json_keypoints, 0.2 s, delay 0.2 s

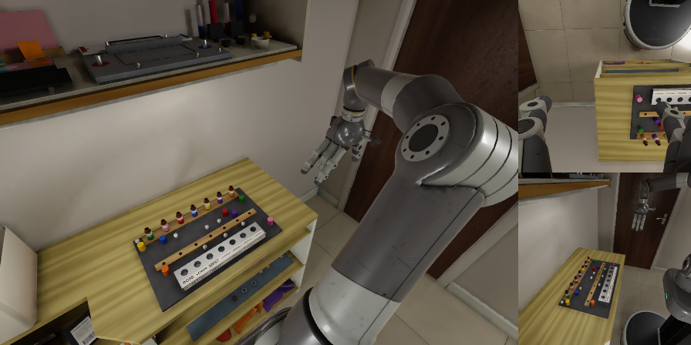R 380 -455 350, 0 0 -100, 1 100 0, 152, tips 0 -89 176, 30 124 157, 0 86 179, -30 124 157. Base. Camera 10 109 841, 64 -42 -64, -56 -83 0
{"arm": {"points": [379.5, -455.3, 469.9, 379.0, -541.5, 350.0, 380.2, -369.2, 349.9], "thumb": [0.0, -89.4, 176.4], "index": [30.3, 124.2, 157.5], "middle": [0.0, 86.4, 178.6], "ring": [-30.3, 124.3, 157.4]}, "base": [0.0, 0.0, 0.000]}

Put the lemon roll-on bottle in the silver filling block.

{"arm": {"points": [435.5, -400.0, 431.7, 419.7, -466.7, 311.1, 452.6, -331.1, 312.4], "thumb": [0.0, -73.9, 175.9], "index": [30.3, 124.7, 157.0], "middle": [0.0, 67.3, 178.0], "ring": [-30.3, 124.7, 157.0]}, "base": [0.1, 0.0, 0.000]}
